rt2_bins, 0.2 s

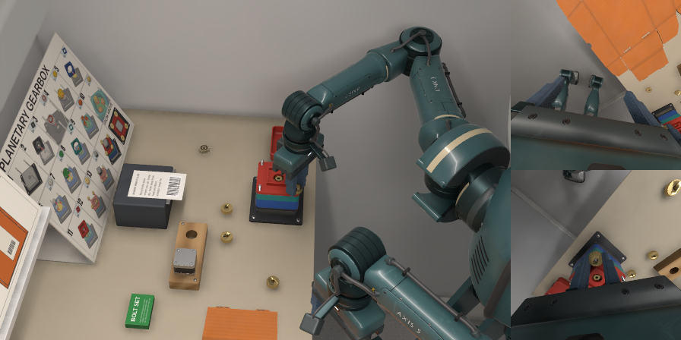R 198 -484 97, 0 0 -100, 95 31 0, 23. L 410 -74 247, 0 0 -100, 0 -100 0, 110. Base. Camera 877 372 1268, -39 -58 -72, -84 54 2

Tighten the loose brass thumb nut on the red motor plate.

0 128 128 128 128 125 41 225 128 128 128 128 128 128 0 128 128 128
